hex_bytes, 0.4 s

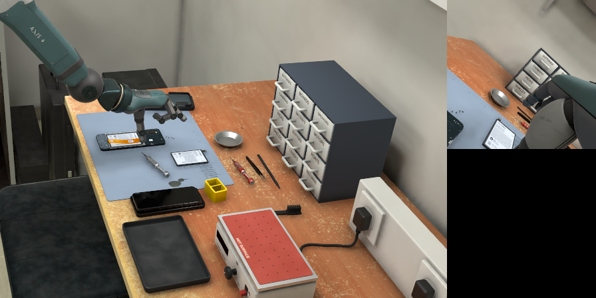R -63 822 1389, 36 91 19, 85 -40 35, 64, tips 15 -7 124, 15 101 125, 6 44 74. Camera 910, 5 53 85, 100 -10 0

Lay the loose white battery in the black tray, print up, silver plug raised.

7027DC8E177E7D287254A800800800800800800800800800
